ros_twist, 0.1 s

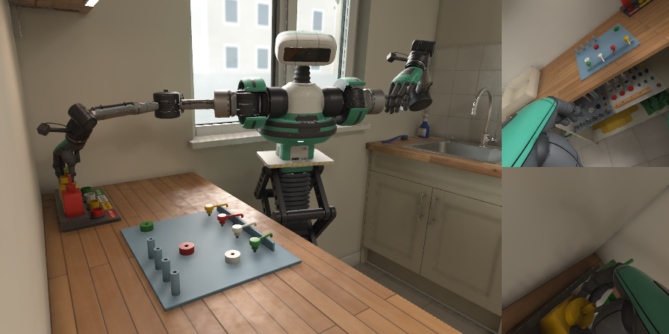R 166 -832 131, 0 -1 -100, -76 -65 1, 31, tips 15 24 124, 24 71 125, 6 69 125, -10 43 56, -22 42 51. L 298 236 337, 0 0 -100, -46 89 0, 96, tips 15 12 123, 21 -106 124, 4 -106 125, -13 -107 122, -28 -104 102. Base. Camera 1295 -510 438, -94 23 -26, 24 97 0

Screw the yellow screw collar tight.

right_twist: {linear: {x: 0.000, y: 0.000, z: 0.000}, angular: {x: 0.00, y: 0.00, z: 0.00}}
right_gripper: {position: 0.016}
right_thumb: {thumb_x: -0.011, thumb_y: -0.044, thumb_z: 0.003}
right_index: {index_x: 0.008, index_y: 0.034, index_z: 0.000}
right_middle: {middle_x: 0.000, middle_y: 0.010, middle_z: 0.001}
right_ring: {ring_x: 0.000, ring_y: 0.000, ring_z: 0.000}
right_little: {little_x: 0.000, little_y: 0.000, little_z: 0.000}
left_twist: {linear: {x: 0.000, y: 0.000, z: 0.000}, angular: {x: 0.00, y: 0.00, z: 0.00}}
left_gripper: {position: 0.096}
left_thumb: {thumb_x: 0.000, thumb_y: 0.000, thumb_z: 0.000}
left_index: {index_x: 0.000, index_y: 0.000, index_z: 0.000}
left_middle: {middle_x: 0.000, middle_y: 0.000, middle_z: 0.000}
left_ring: {ring_x: 0.000, ring_y: 0.000, ring_z: 0.000}
left_little: {little_x: 0.000, little_y: 0.000, little_z: 0.000}
cmd_vel: {linear: {x: 0.000, y: 0.000}, angular: {z: 0.00}}
